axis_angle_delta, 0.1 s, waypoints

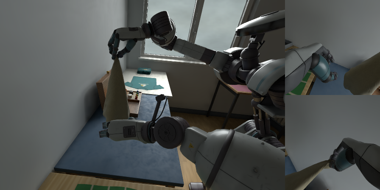R 799 95 1282, 53 -15 -84, 79 44 42, 0, tips 20 48 154, 31 61 155, 5 59 154. L 734 313 1048, 34 -74 -58, -91 -42 0, 42, tips 21 -27 153, 30 -89 154, 6 -89 154. Base. Camera 626 728 1401, 4 -90 -44, -99 -8 7

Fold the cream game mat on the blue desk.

right position: -0.1 -0.1 0.1; rotation: -0.41 -0.43 0.81 9.3; thumb: 0.3 1.9 -0.6; index: -0.2 -1.2 -0.5; middle: 0.1 -0.4 -0.2
left position: 0.0 -0.1 0.0; rotation: 0.30 -0.07 -0.95 0.7; gripper: 4.2; thumb: 0.0 0.0 0.0; index: 0.0 -0.1 0.0; middle: 0.0 0.0 0.0
base: 0.1 -0.1 0.0
